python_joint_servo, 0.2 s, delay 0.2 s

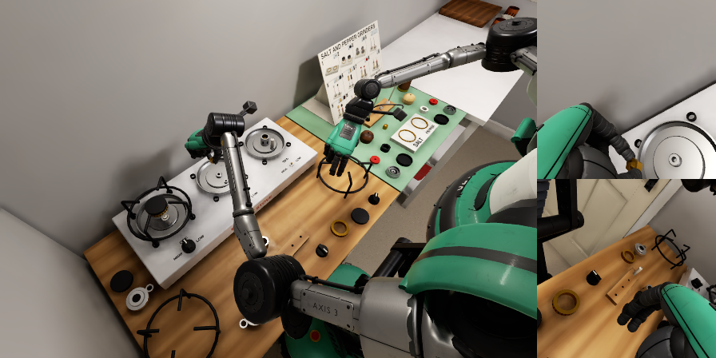R joints 81 57 -103 111 113 -52 -66, 347 -115 184, 0 -1 -100, -26 97 -1, 40, tips 15 19 125, 24 74 126, 7 75 126, -10 41 66, -21 39 59. L joints 45 20 -38 78 18 -76 38, 616 149 207, -1 -1 -100, -99 -13 1, 2, tips 15 -33 124, 16 -57 125, 6 -45 63, -10 -44 56, -22 -42 51. Torso joints 414. Base. Camera 157 390 790, 40 -43 -81, -71 -71 2
right.servo_j([1.420, 1.002, -1.799, 1.932, 1.966, -0.915, -1.148])
right.gripper.move(0.040)
right.move_thumb(0.015, 0.019, 0.125)
right.move_index(0.024, 0.074, 0.126)
right.move_middle(0.007, 0.075, 0.126)
right.move_ring(-0.010, 0.041, 0.066)
right.move_little(-0.021, 0.039, 0.059)
left.servo_j([0.790, 0.345, -0.658, 1.369, 0.321, -1.335, 0.666])
left.gripper.move(0.002)
left.move_thumb(0.015, -0.033, 0.124)
left.move_index(0.016, -0.057, 0.125)
left.move_middle(0.006, -0.045, 0.063)
left.move_ring(-0.010, -0.044, 0.056)
left.move_little(-0.022, -0.042, 0.051)
torso.move(0.414)
base.move(0.000, 0.000, 0.000)

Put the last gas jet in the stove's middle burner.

right.servo_j([1.420, 1.002, -1.799, 1.934, 1.966, -0.914, -1.147])
right.move_thumb(0.015, 0.019, 0.124)
left.servo_j([0.819, 0.163, -0.718, 1.045, 0.094, -1.223, 0.925])
left.gripper.move(0.000)
left.move_thumb(0.019, -0.060, 0.112)
left.move_index(0.021, -0.031, 0.112)
left.move_middle(0.006, -0.044, 0.063)
left.move_ring(-0.010, -0.043, 0.056)
left.move_little(-0.021, -0.041, 0.051)
